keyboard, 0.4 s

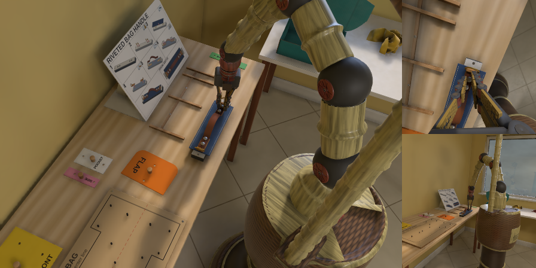R 160 1115 956, 0 100 0, 100 0 -4, 12. Base. Camera 1172, 5 81 58, 100 -7 0

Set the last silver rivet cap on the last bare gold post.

> z15
